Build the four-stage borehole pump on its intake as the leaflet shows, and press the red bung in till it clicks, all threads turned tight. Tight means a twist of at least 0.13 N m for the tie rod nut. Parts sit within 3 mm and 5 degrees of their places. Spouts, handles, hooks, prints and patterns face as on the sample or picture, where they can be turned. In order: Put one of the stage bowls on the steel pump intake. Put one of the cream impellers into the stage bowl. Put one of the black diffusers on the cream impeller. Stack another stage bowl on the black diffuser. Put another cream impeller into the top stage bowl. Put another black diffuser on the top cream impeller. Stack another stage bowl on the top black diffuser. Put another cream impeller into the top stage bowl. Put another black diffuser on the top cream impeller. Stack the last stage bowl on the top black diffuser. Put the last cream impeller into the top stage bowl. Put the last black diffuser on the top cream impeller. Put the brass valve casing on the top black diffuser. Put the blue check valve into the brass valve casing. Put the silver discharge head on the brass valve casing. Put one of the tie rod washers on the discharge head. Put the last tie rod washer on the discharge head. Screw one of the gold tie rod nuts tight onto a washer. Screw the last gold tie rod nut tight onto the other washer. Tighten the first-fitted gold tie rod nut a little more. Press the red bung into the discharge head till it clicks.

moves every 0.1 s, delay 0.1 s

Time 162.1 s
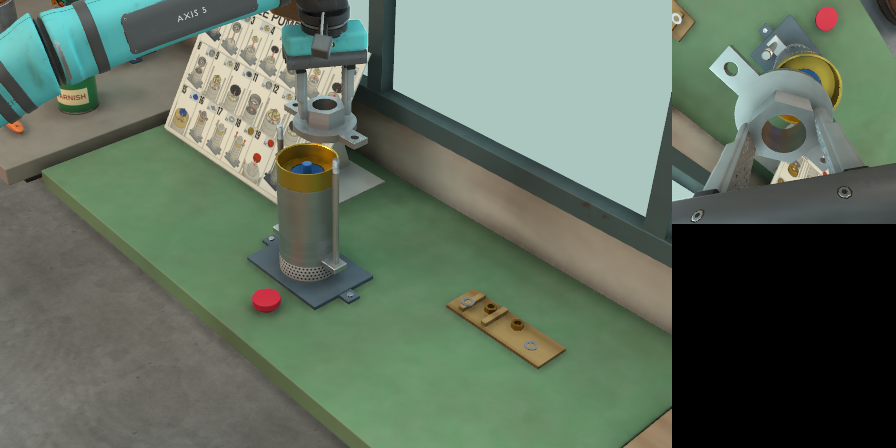C534 R492675572500600500402500480052

R491502499
hold
hold
hold
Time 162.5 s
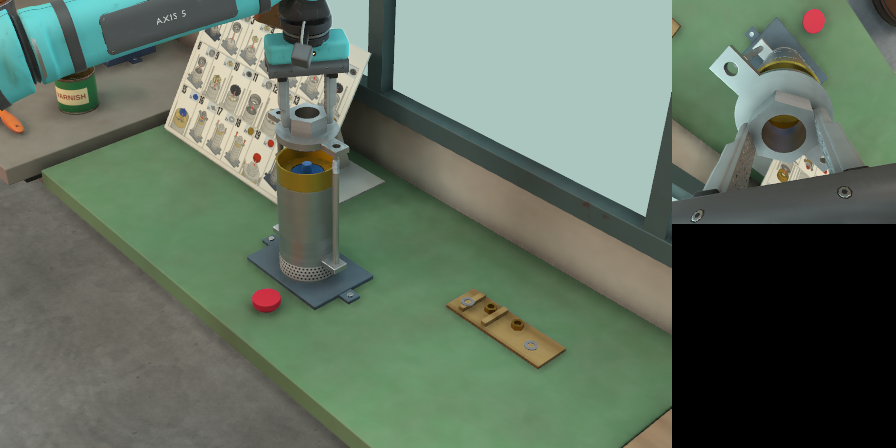C534 R488677572500600500402500481052

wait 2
R498498500
R498500500
R498502500
R499503500
R499503500
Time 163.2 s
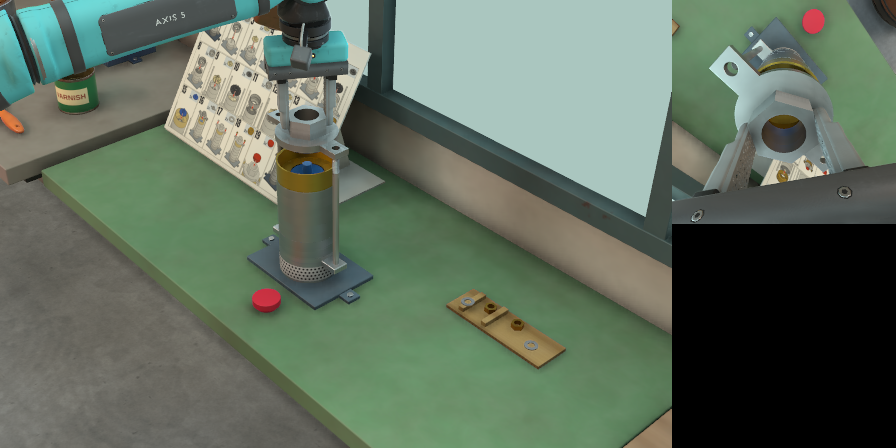C534 R487678572500600500402500481052

R499504500
R498504500
R498504500
R498503500
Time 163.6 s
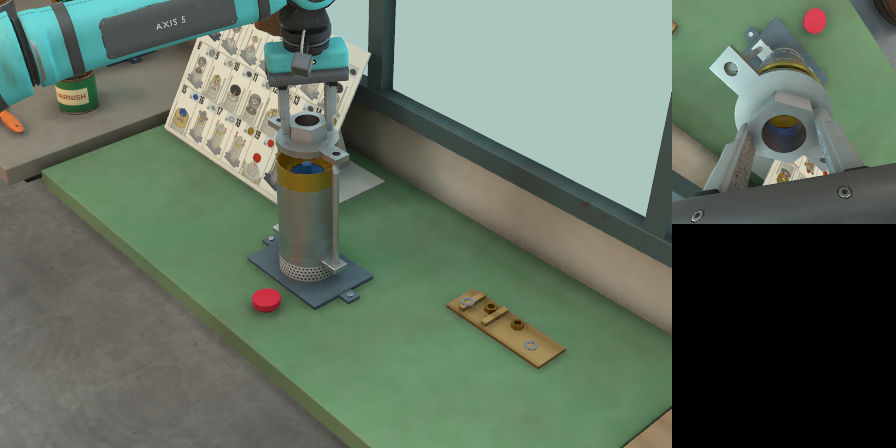C534 R488681572500600500402500481052

R498503500
R498503500
R498503500
R499503500
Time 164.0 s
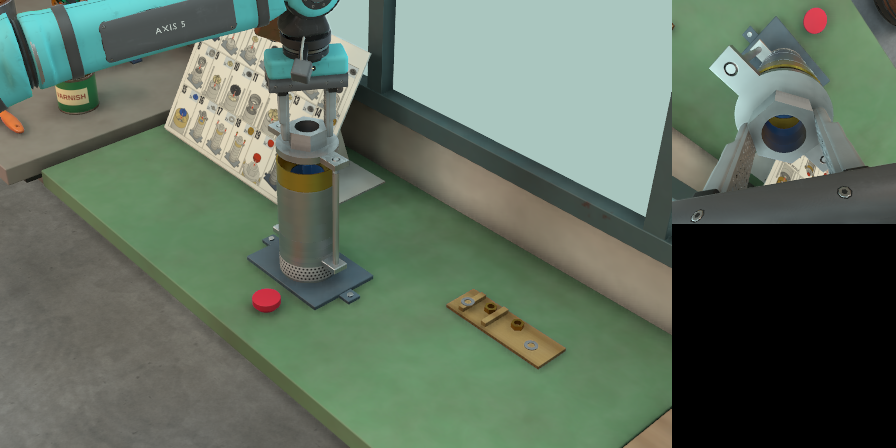C534 R487683572500600500402500481052

R499503500
R499503500
R498503500
R498503500
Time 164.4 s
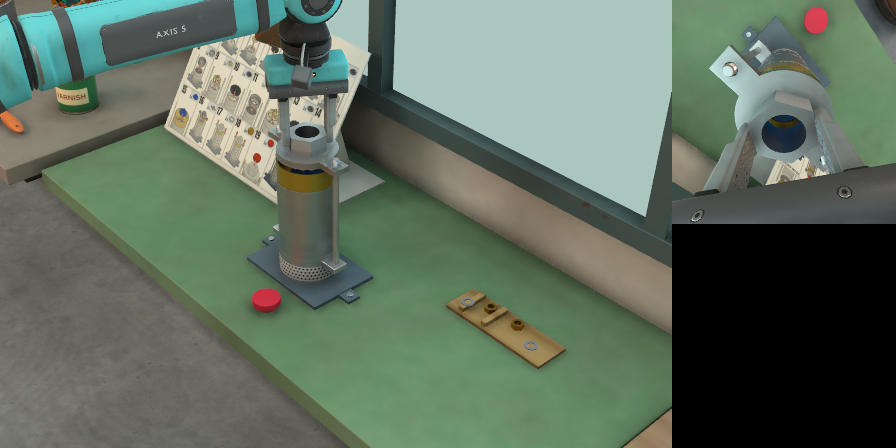C534 R488685572500600500402500481052

R498503500
R499502500
hold
hold
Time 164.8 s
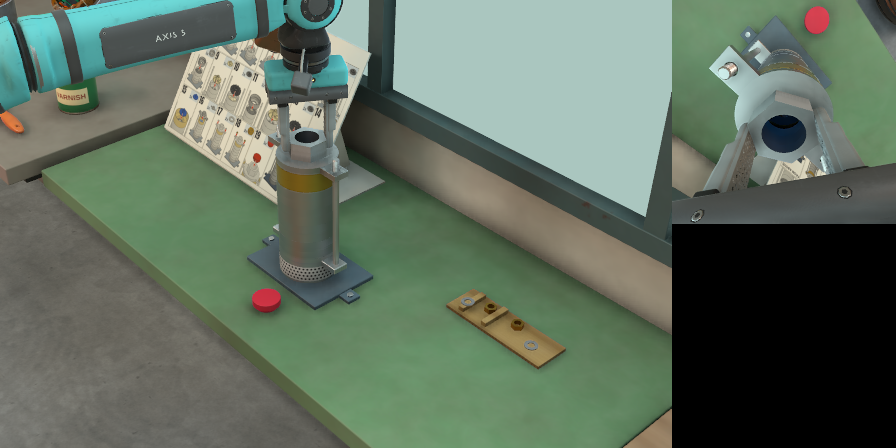C534 R487687571500600500402500481052

R499497500500500500500
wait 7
R499496500500500500510
R499498500
hold
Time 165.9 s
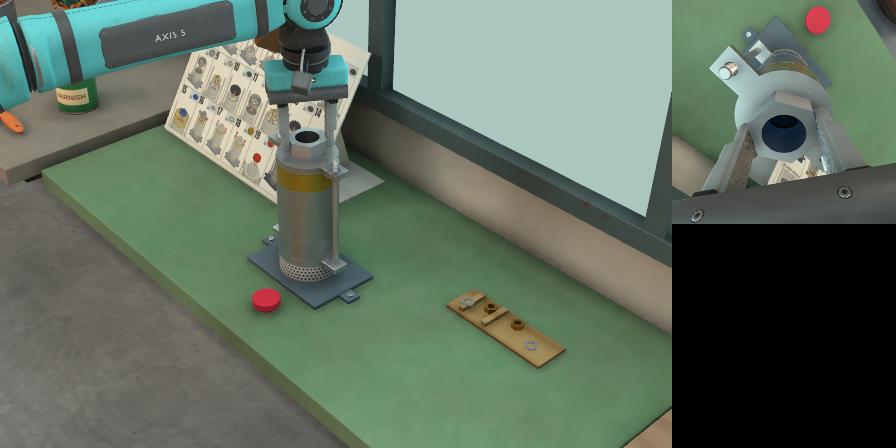C534 R488687571500600500402500481062

hold
hold
R498499500
R498499500
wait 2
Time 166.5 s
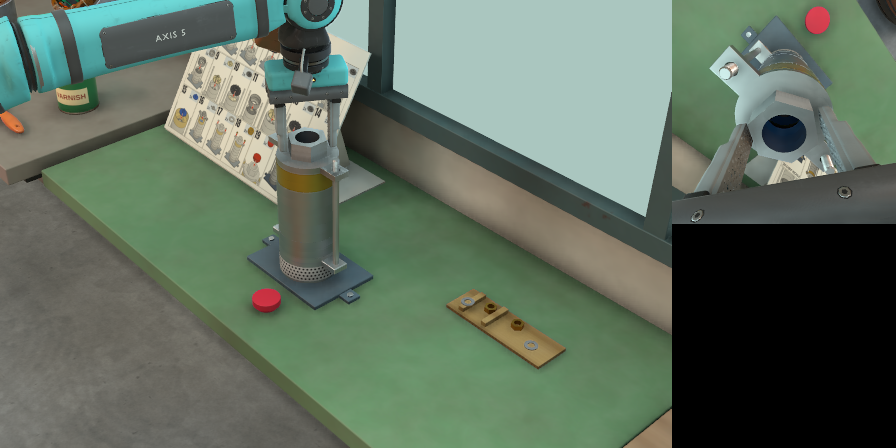C534 R487687571500600500402500481062

R499488500
R498475500
R498459500
R500450499
R509457494500501500500
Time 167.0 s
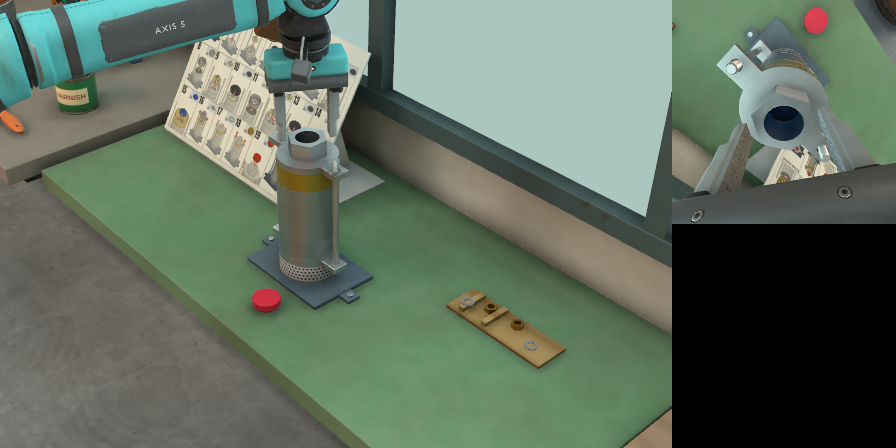C534 R487681571500600500402500481062

R520473487500503500464
R535496478500505500500
R546513471500507500500
R551525468500508500500
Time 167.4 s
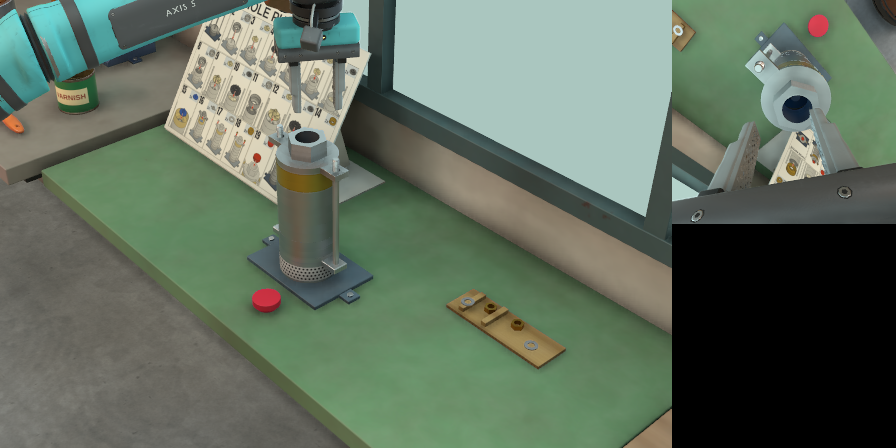C534 R493670568500600500401500483036

R552531467500508500500
R551534468500508500500
R551536468500508499500
R550537469499508499500
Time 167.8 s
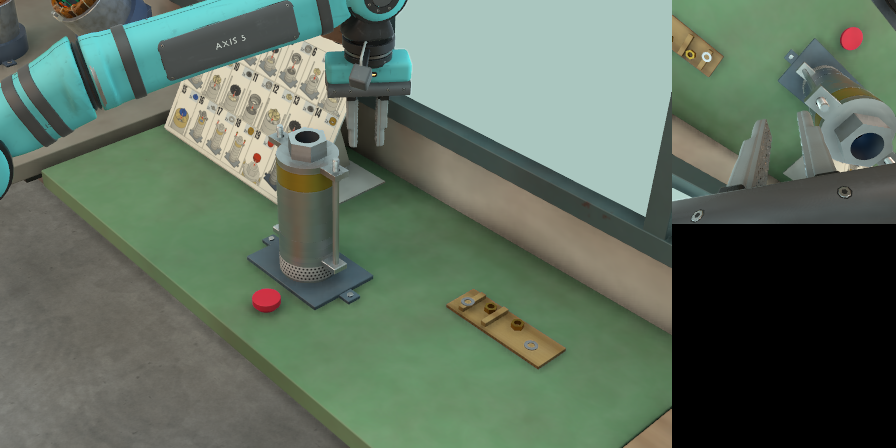C534 R511680558499600501400500492026

R549538469499507499500
R548539469499507500500
R548540470500507500500
R548541470500508500500
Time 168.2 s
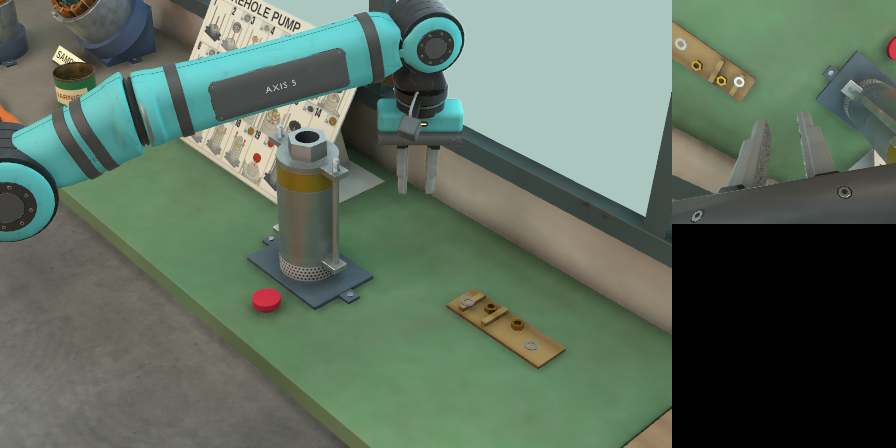C534 R528693547500600500400500501026

R547542471500508499500
R546543471500508499500
R545544471500508499500
R545545472500508499500
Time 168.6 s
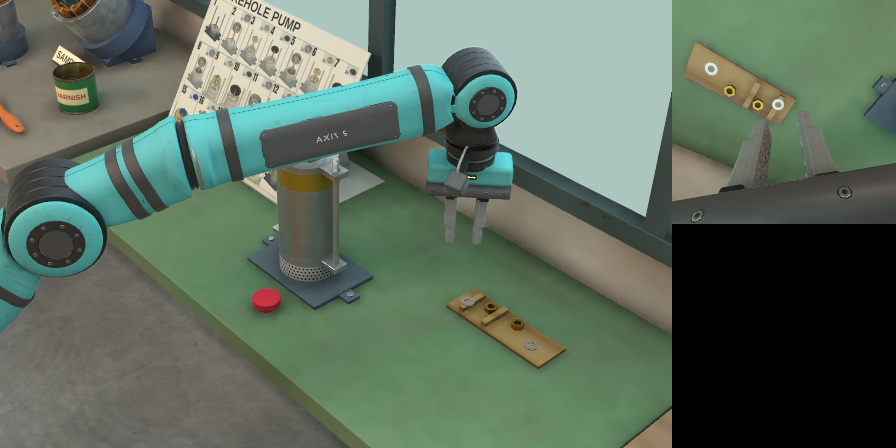C534 R544707538500600500401500510026

R543546473500507500500
R539544476499507500500
R532541479499506500500
R523534485499505499500
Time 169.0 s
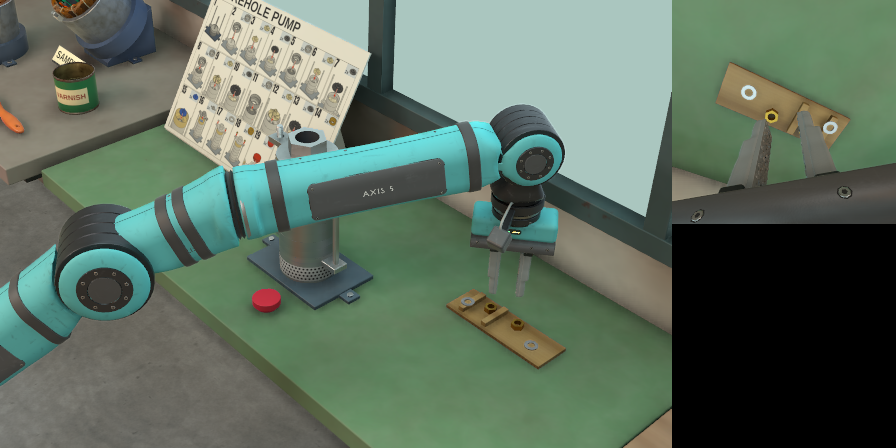C534 R559723529500600500402500519026

R514526490500503499500
R506516495500502499500
hold
hold
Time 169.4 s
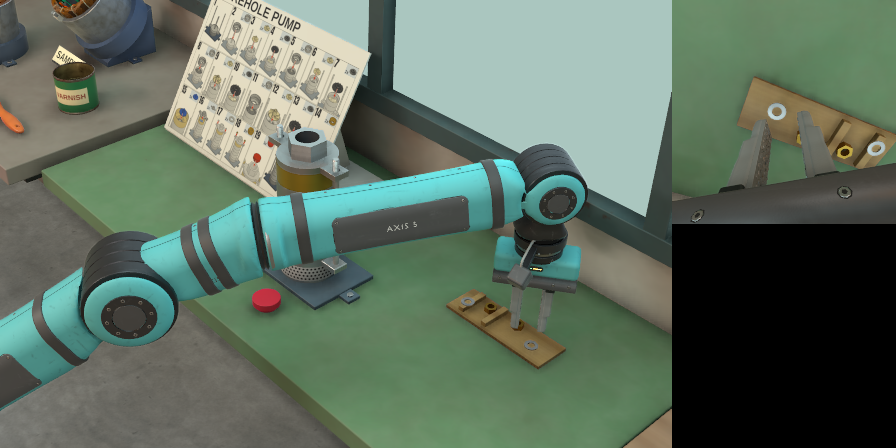C534 R566733525500600500403500524026

hold
hold
R501505501
R504511501
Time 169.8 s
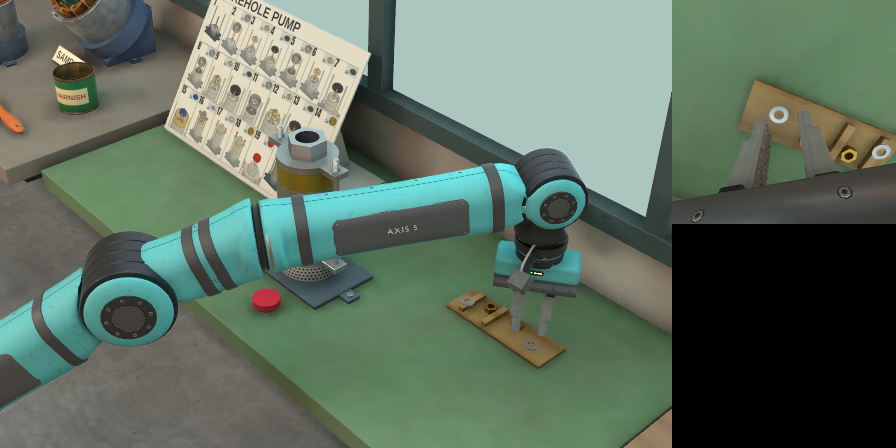C534 R566734524500600500403500524026

R504516501
R503516500
R500511500
R499507500
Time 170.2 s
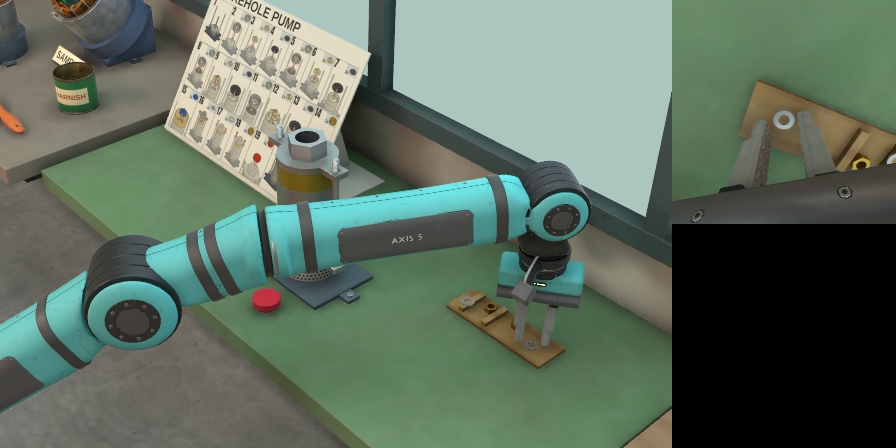C534 R568739525500600500403500524026

R498504500
R498503500
hold
hold
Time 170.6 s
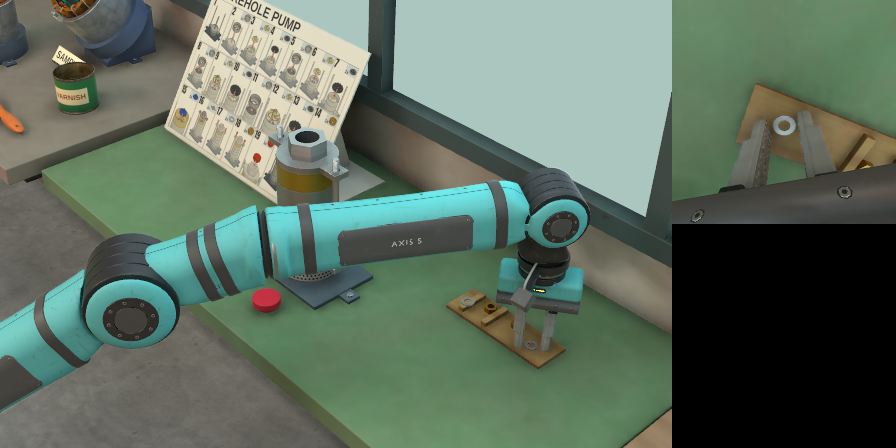C534 R568741525500600500403500524026

hold
R499498500500500500487
hold
hold
hold
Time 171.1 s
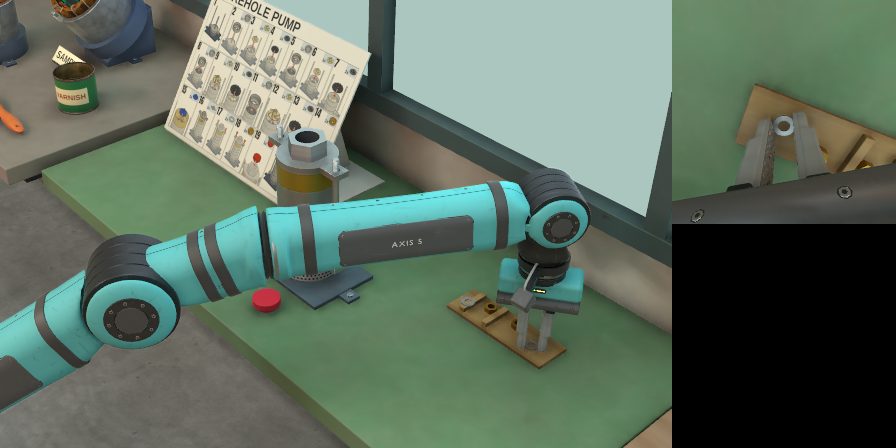C534 R568741525500600500403500524018

hold
R498498500500500500493
R498498500500500500504
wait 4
R497490500
R494480500
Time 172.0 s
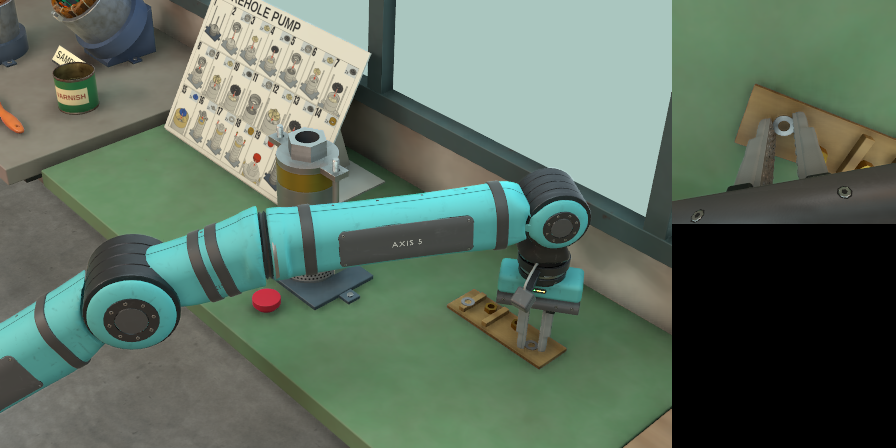C534 R568741524500600500403500524018

R485465502
R475454504
R466447509
R461445513
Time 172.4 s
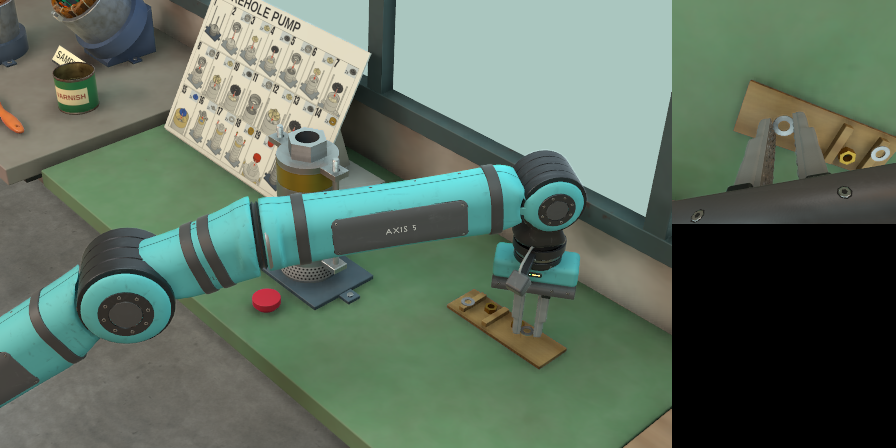C534 R564733525500600500403500524018

R458447517
R457449520
R455451523
R455453525
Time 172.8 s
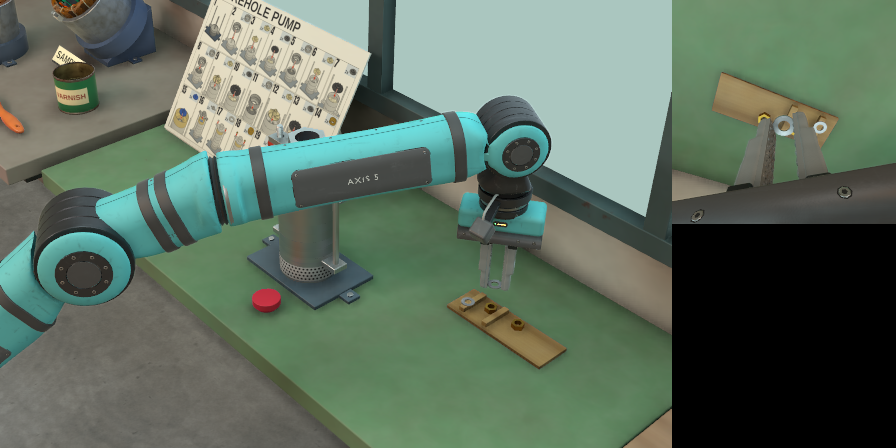C534 R551715530500600500403500524018

R454455527
R453457529
R452458530
R452459532
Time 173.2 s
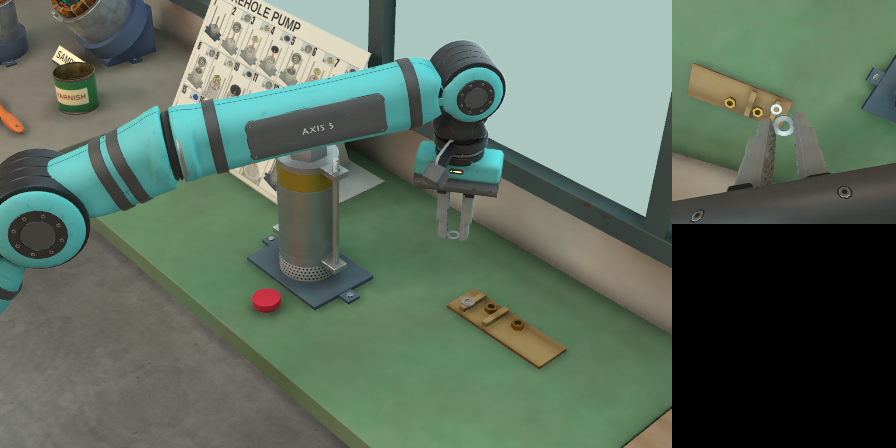C534 R537701538500600500403500524018

R452461533
R451463534
R451465535
R450467536
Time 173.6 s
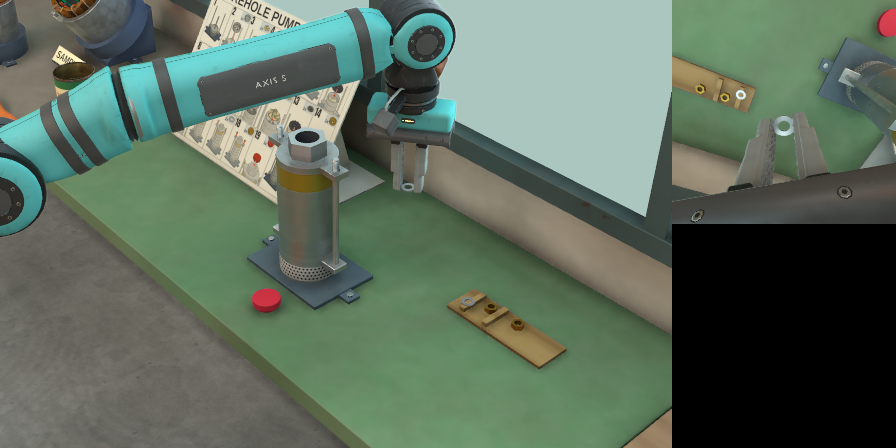C534 R521688549500600500403500524018

R450469537
R449471538
R448475539
R448478540
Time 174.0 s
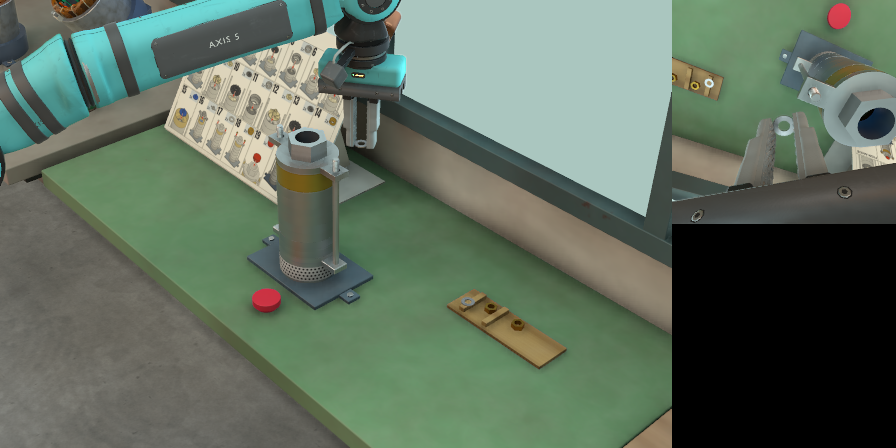C534 R505678561500600500403500524018

R447484542
R448492542
R452507538
R459520532
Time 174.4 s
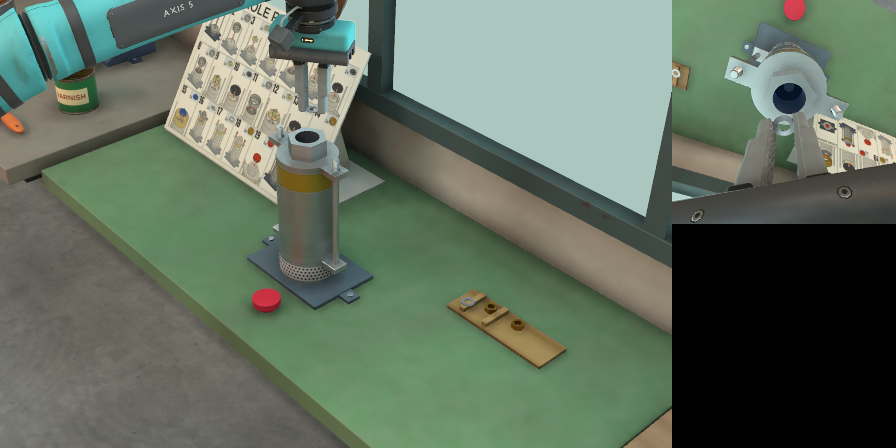C534 R488673575500600500403500524018

R473527522
R485526512
R494518504
hold
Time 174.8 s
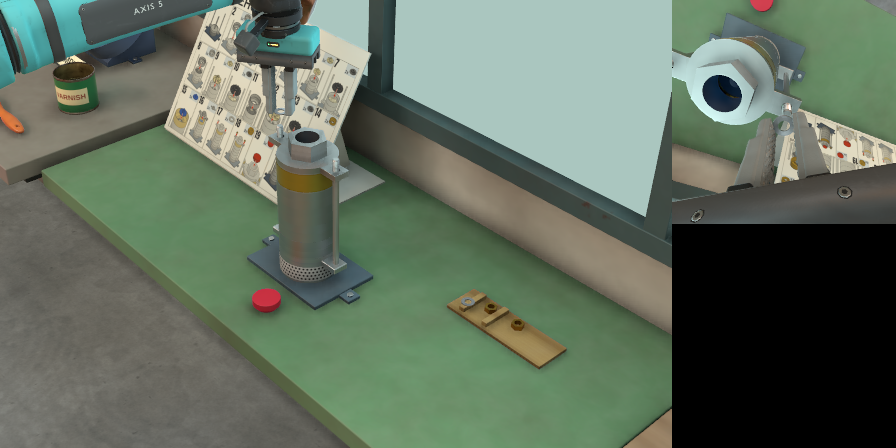C534 R477680583500600500403500524018

hold
hold
hold
R499500500
R499502500
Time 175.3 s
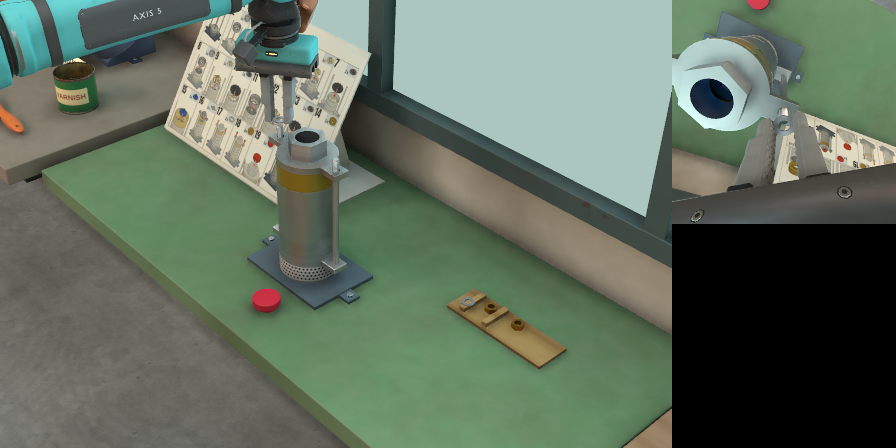C534 R477683583500600500403500524018

R499503500
R499504500
R499505499
R498505499
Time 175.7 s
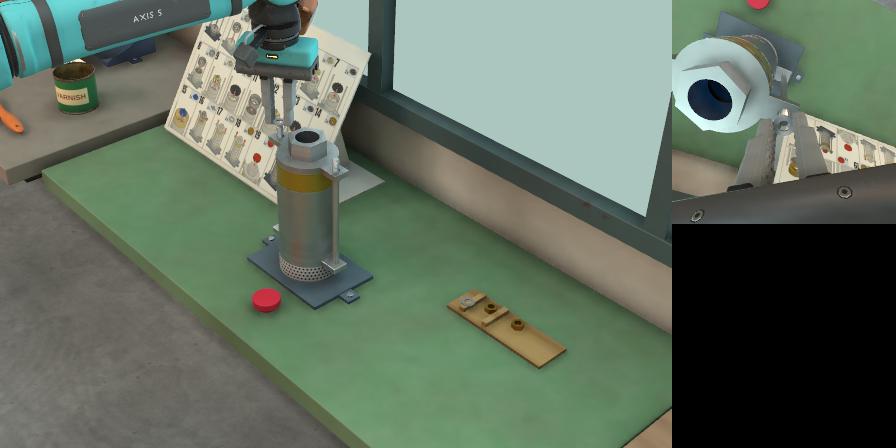C534 R477684584500600500403500524018

R498505499
R499505500
R499506500
R499506500
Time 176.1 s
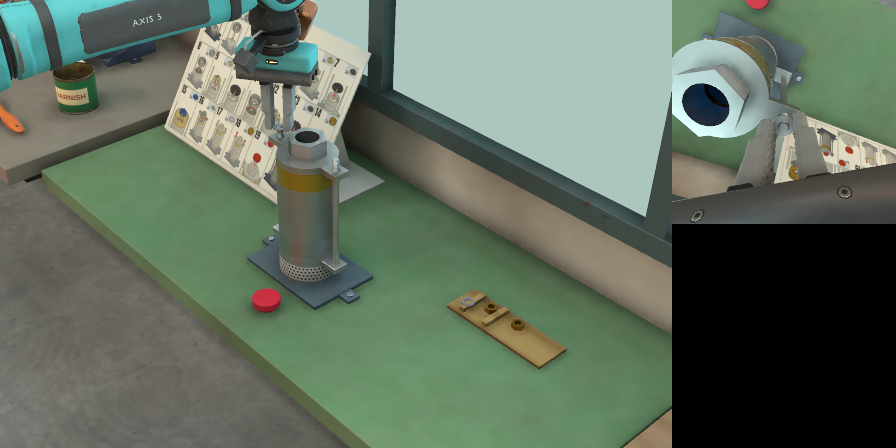C534 R477686583500600500403500524018

R499505500
R499505500
R499504500
hold
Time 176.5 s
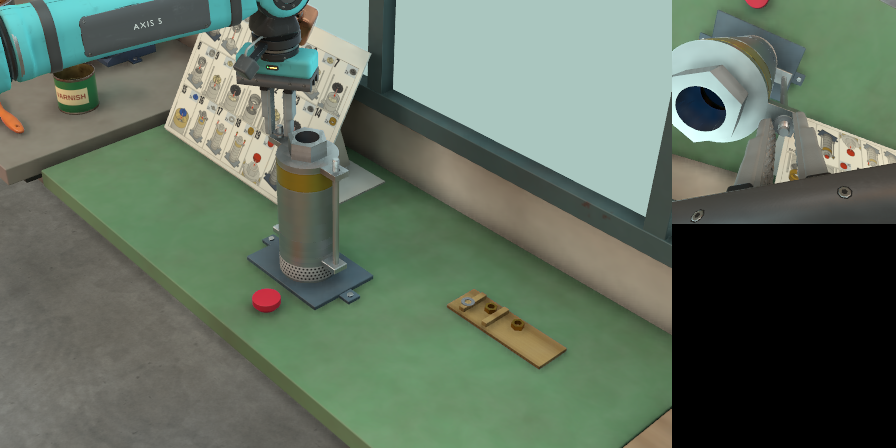C534 R477688583500600500403500524018

hold
hold
R499499500500500500510
R499499500500500500508
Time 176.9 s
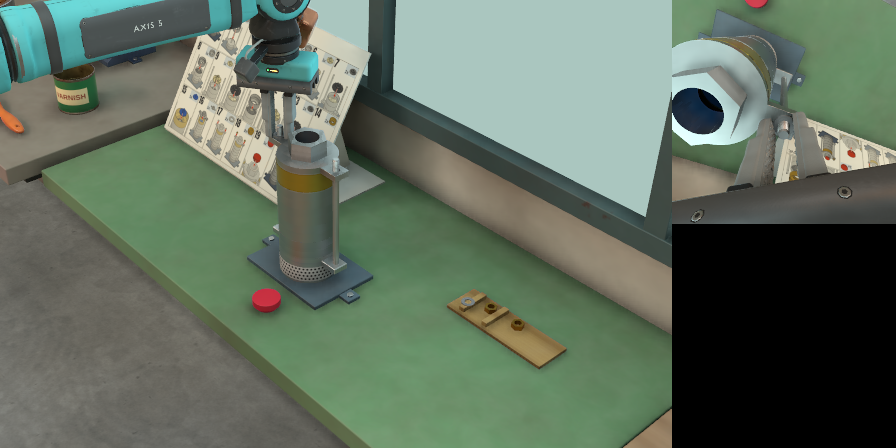C534 R477689584500600500403500524018

hold
hold
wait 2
R499486499
R499472499500501500500
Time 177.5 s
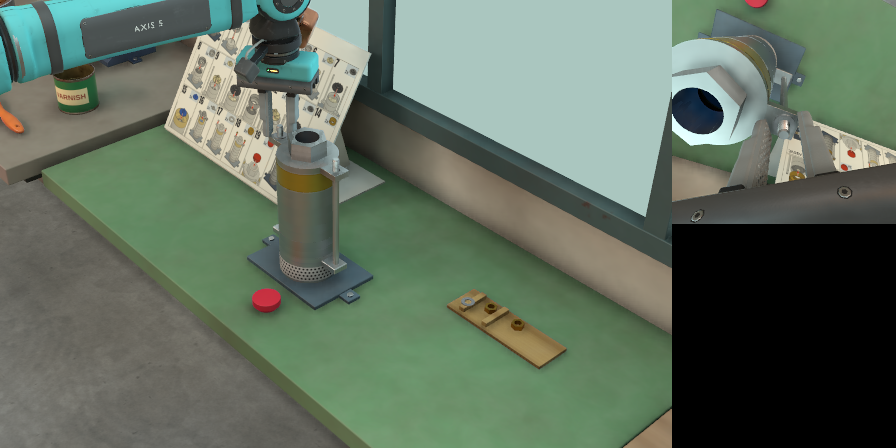C534 R477689584500600500403500524026

R499453498500507500500
R500440497500513500500
R504434491500518500500
R509436483500521500500
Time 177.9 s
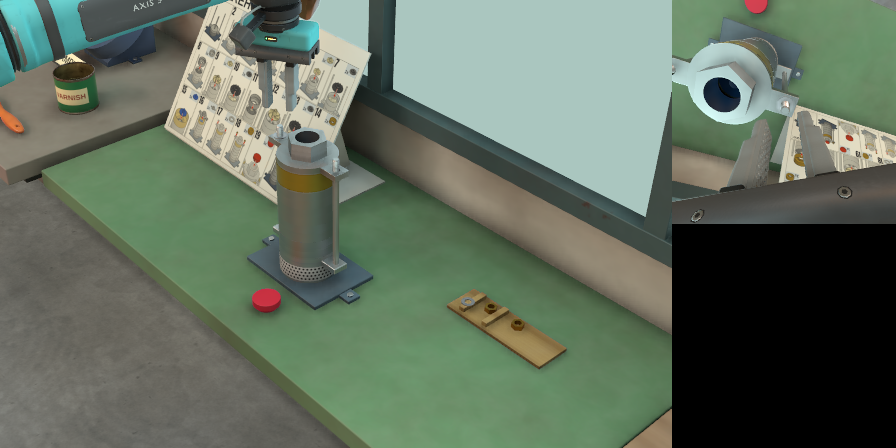C534 R477674583500600500405500532026

R520456471500523500500
R529479461500524500500
R537506457500524500500
R542524458500524500500
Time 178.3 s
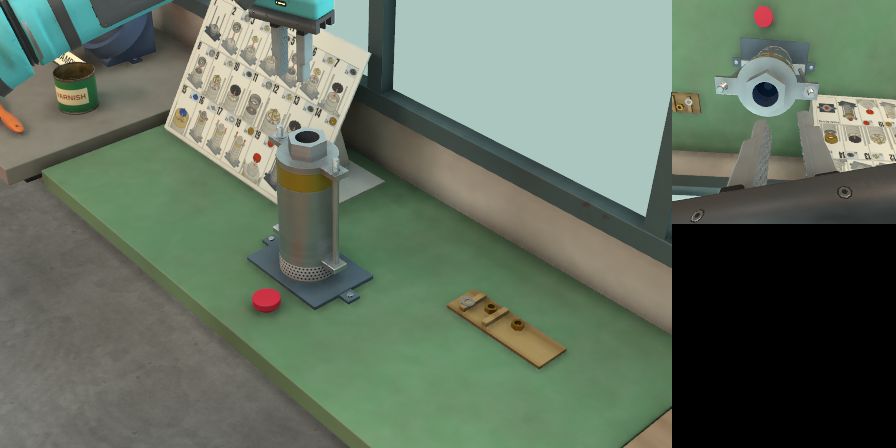C534 R484661574500600500417500556026

R543537463499524500500
R545543468499524499500
R545546473499524499500
R546547476500524499500
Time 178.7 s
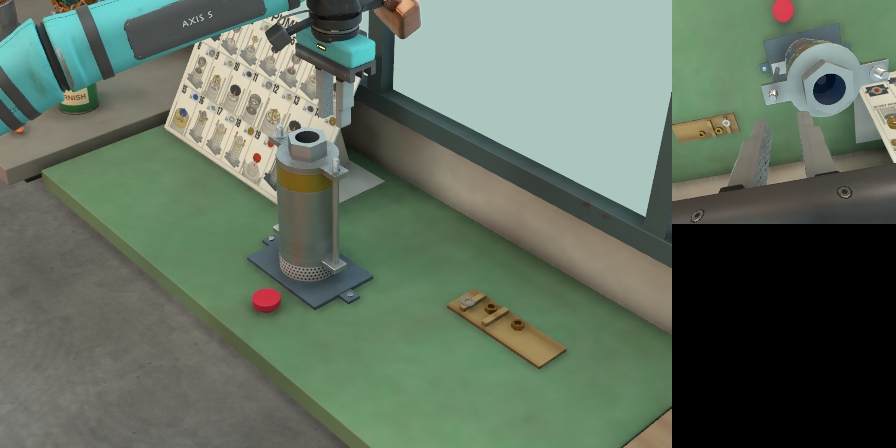C534 R499673562500600500436500577026

R546548480500524500500
R547549482500524500500
R546550484499524500500
R546550485499524499500
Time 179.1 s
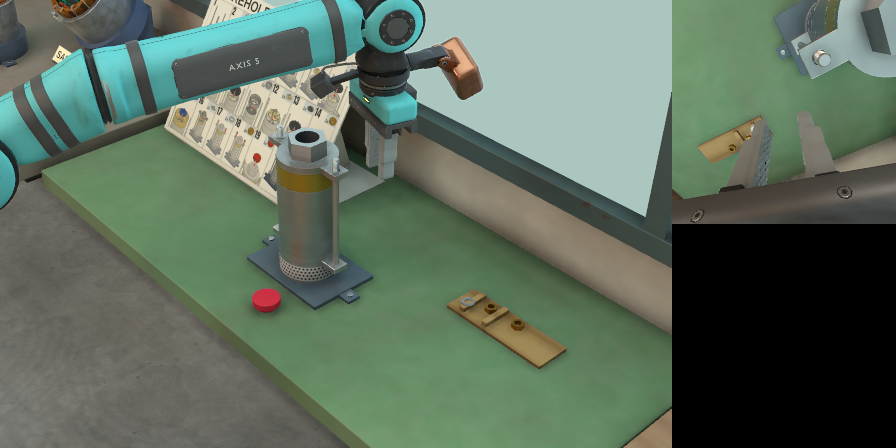C534 R515690555499600500460499591026

R545549486499524499500
R544548488500523499500
R538544490500521499500
R531538493500517499500
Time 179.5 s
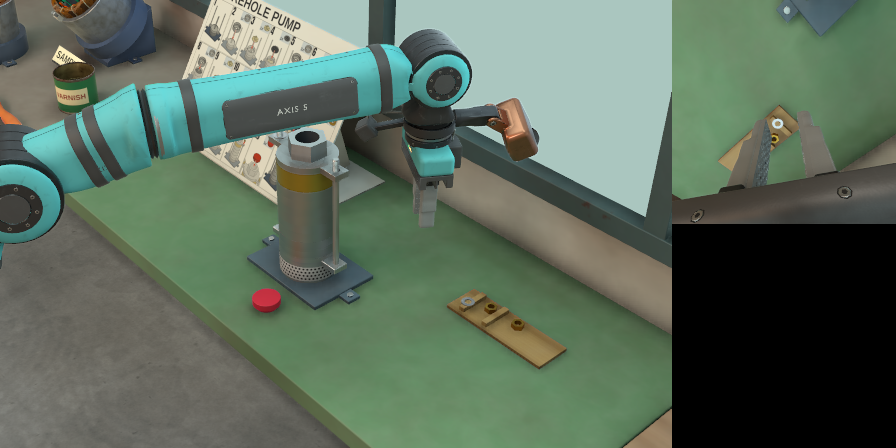C534 R531707550500600500486500599026

R525531494500514499500
R521528494500513500500
R520528495500512500500
R518528496500512500500
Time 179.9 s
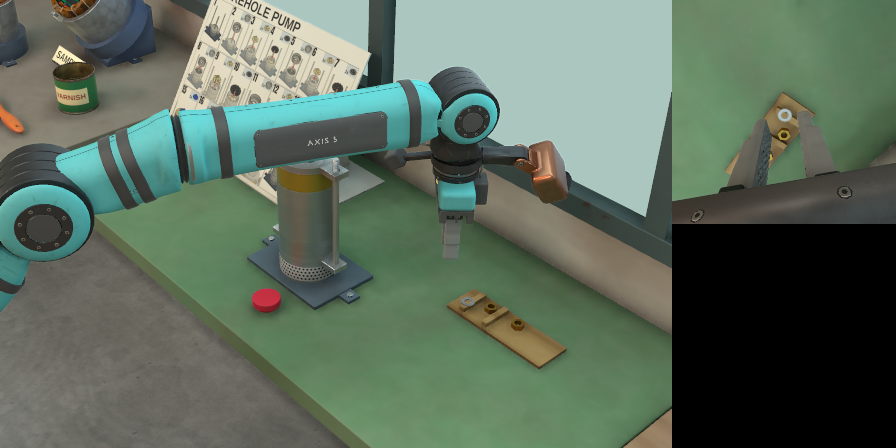C534 R540718548500600500504500600026

R516529497500512500500
R514529497499512500500
R510528498499511499500
R507525499500509499500
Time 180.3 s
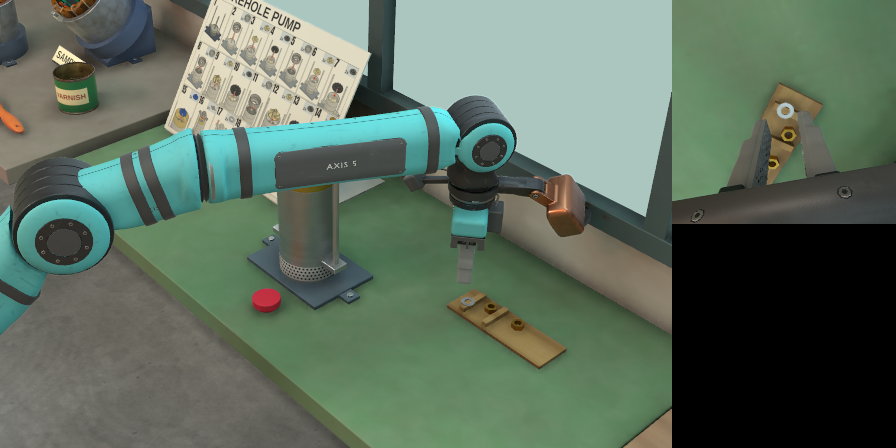C534 R546728547500600500518500598026

R503515499500506499500
R501506500
R499501500500501500500
hold
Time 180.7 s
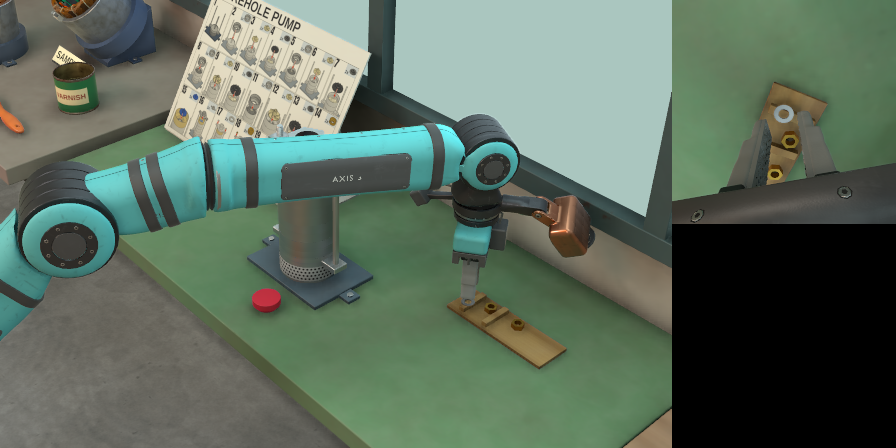C534 R547734547500600500524500597026

hold
hold
R498505500
R498511500
R498513500
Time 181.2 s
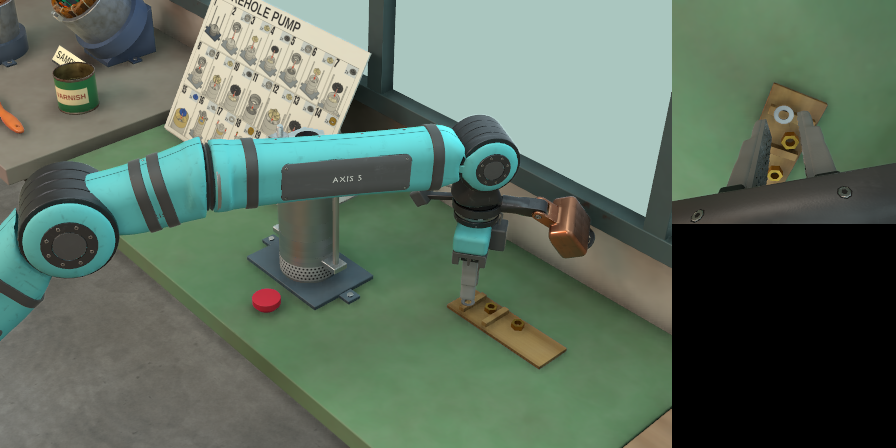C534 R547734547500600500524500597026

R499511500
R499506500
R499504500
hold
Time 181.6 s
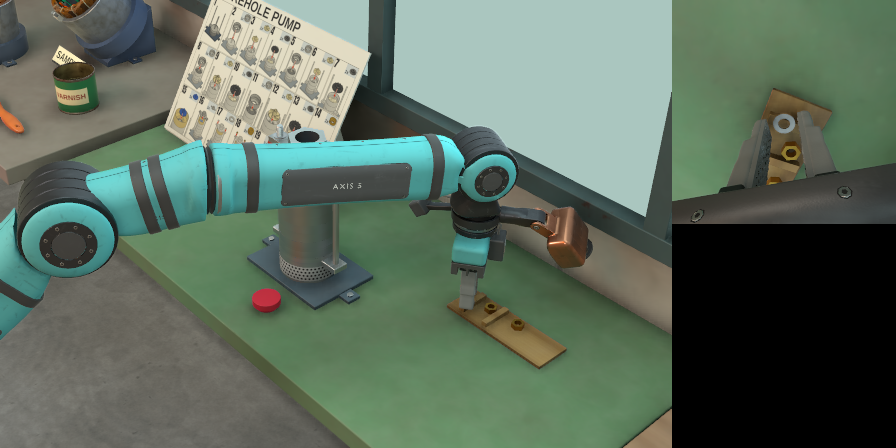C534 R547739547500600500524500597026

hold
hold
R498498500500500500487
hold
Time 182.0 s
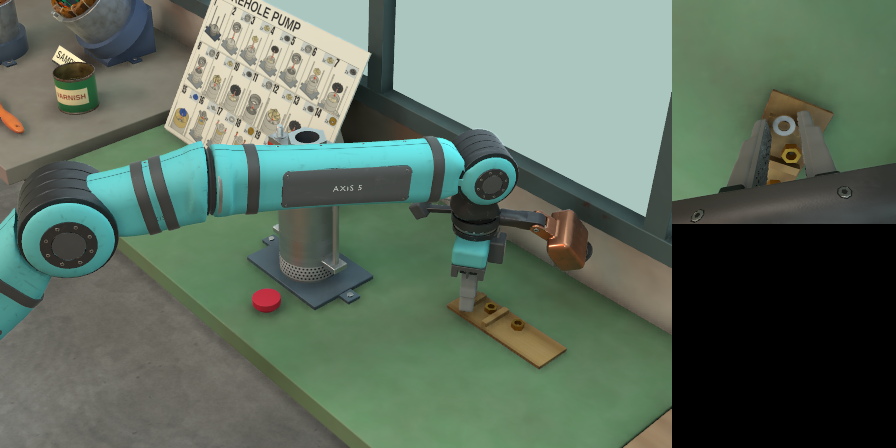C534 R547739547500600500524500597026

hold
hold
R499499500500500500493
R499499500500500500504
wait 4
R499489500
R498480500
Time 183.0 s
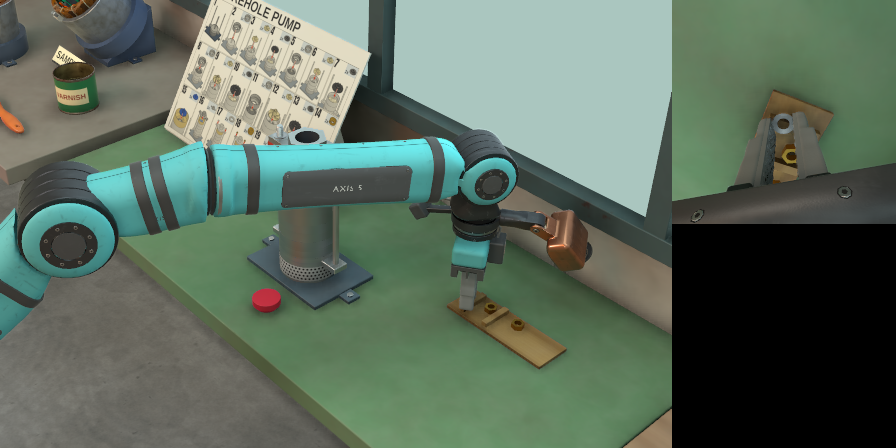C534 R547739547500600500524500597018

R492469502
R484463504
R474454507
R466448509
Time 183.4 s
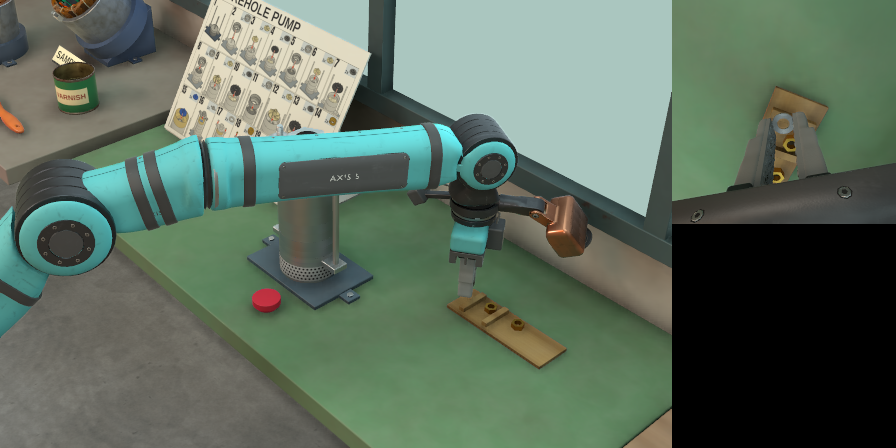C534 R545732547500600500524500597018

R460444511
R457443511
R456444511
R455445511
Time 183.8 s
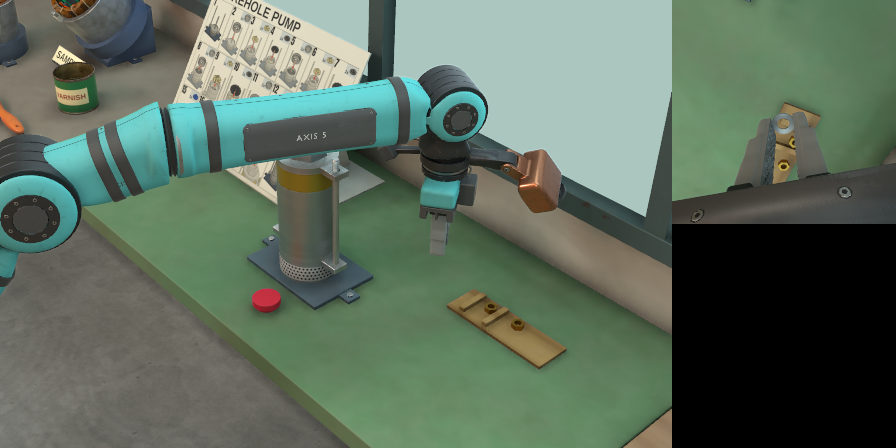C534 R534715550500600500524500597018

R453446512
R452447513
R451447513
R451449513
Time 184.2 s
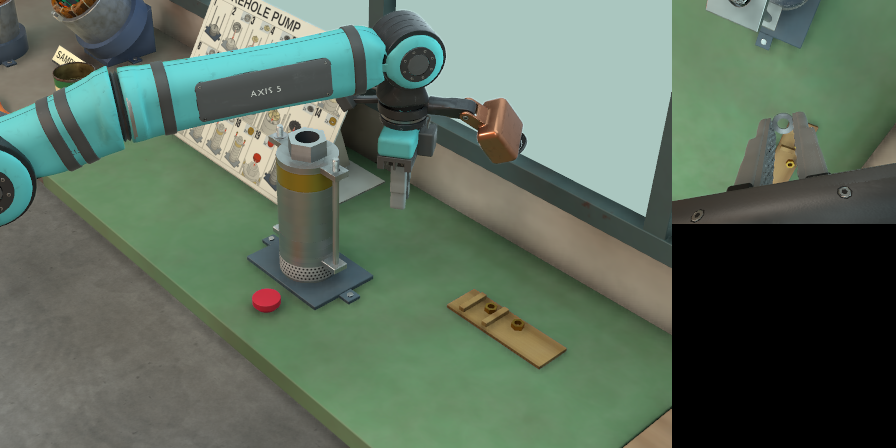C534 R519697554500600500524500597018

R451456513
R455466511
R466484508
R478499506
